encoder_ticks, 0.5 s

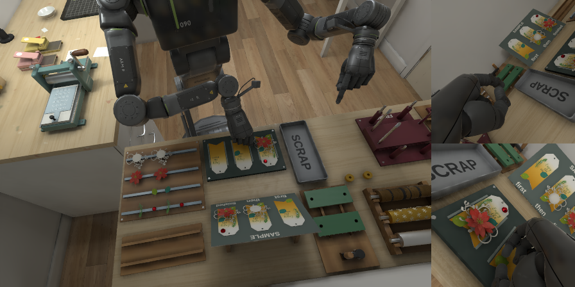R joints 55 13 -91 107 18 -89 86, 377 56 16, 0 0 -100, 99 12 0, 3, tips 17 33 106, 18 59 108, 6 43 69, -10 41 60, -22 40 55. L joints 1 38 31 114 74 -85 -32, 391 384 162, 23 -16 -96, -80 54 -28, 0, tips 33 -78 94, 29 -110 122, 6 -40 64, -10 -38 59, -22 -38 55. Torso joints 374. Base. Camera 786 -104 747, -50 6 -86, 28 96 -9
2677,2196,1017,3262,2254,1036,3030,3,17,33,106,18,59,108,6,43,69,-10,41,60,-22,40,55,2057,2475,2400,3350,2894,1079,1681,0,33,-78,94,29,-110,122,6,-40,64,-10,-38,59,-22,-38,55,374,0,0,2048

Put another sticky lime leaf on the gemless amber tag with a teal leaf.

2663,2192,1012,3245,2237,1042,3042,2,17,34,105,19,58,106,6,43,69,-11,41,60,-21,40,56,2057,2475,2400,3350,2894,1079,1681,0,33,-78,94,29,-109,121,6,-40,64,-10,-38,59,-22,-38,55,374,0,0,2048
